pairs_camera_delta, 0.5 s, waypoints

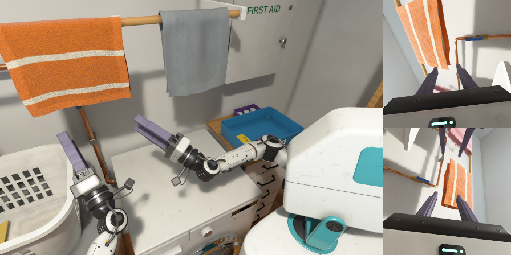R -164 -11 640, -83 -55 2, 24 -39 -89, 60. L -349 39 572, -57 -80 20, -24 39 89, 60. Base. Camera 808, 1 -80 -60

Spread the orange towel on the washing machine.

R: position x=-54 y=-77 z=+1 rotation rx=+2.9 ry=-1.4 rz=+0.0 | L: position x=-54 y=-72 z=-5 rotation rx=+3.0 ry=-1.3 rz=-0.4 grip=+1
